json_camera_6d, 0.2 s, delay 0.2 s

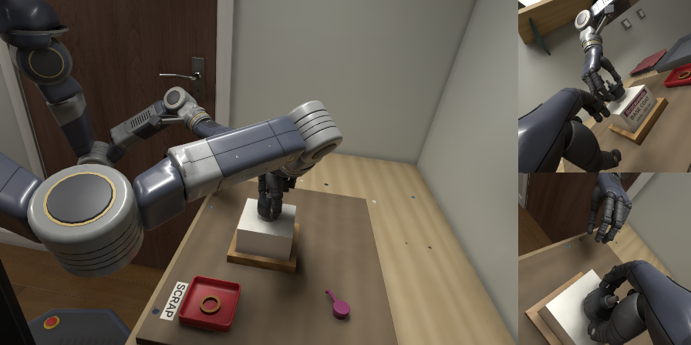R 23 63 665, -9 86 50, -18 -51 84, 53, tips 15 13 124, 24 81 126, 6 80 125, -10 40 66, -22 39 60. L -75 -2 778, 34 94 7, -62 17 77, 51, tips 14 -14 124, 24 -79 125, 6 -79 125, -10 -40 66, -21 -39 59. Base. Camera 514, 8 -87 -49
{"right": {"position": [0.023, 0.063, 0.665], "rotation": [-0.979, 0.018, -0.202, -0.183, -0.506, 0.843], "gripper": 0.053, "thumb": [0.015, 0.013, 0.124], "index": [0.024, 0.081, 0.126], "middle": [0.006, 0.080, 0.125], "ring": [-0.010, 0.040, 0.066], "little": [-0.022, 0.039, 0.060]}, "left": {"position": [-0.075, -0.002, 0.778], "rotation": [-0.706, 0.305, -0.639, -0.621, 0.167, 0.766], "gripper": 0.051, "thumb": [0.014, -0.014, 0.124], "index": [0.024, -0.079, 0.125], "middle": [0.006, -0.079, 0.125], "ring": [-0.010, -0.040, 0.066], "little": [-0.021, -0.039, 0.059]}, "base": [0.000, 0.000, 0.000]}

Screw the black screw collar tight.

{"right": {"position": [0.023, 0.061, 0.666], "rotation": [-0.825, 0.214, -0.522, -0.558, -0.456, 0.694], "gripper": 0.053, "thumb": [0.015, 0.013, 0.124], "index": [0.024, 0.081, 0.126], "middle": [0.006, 0.081, 0.125], "ring": [-0.010, 0.041, 0.066], "little": [-0.021, 0.039, 0.060]}, "left": {"position": [-0.076, -0.002, 0.779], "rotation": [-0.706, 0.304, -0.639, -0.621, 0.168, 0.766], "gripper": 0.051, "thumb": [0.015, -0.013, 0.125], "index": [0.024, -0.079, 0.126], "middle": [0.005, -0.079, 0.126], "ring": [-0.010, -0.041, 0.066], "little": [-0.021, -0.039, 0.059]}, "base": [0.000, 0.000, 0.000]}
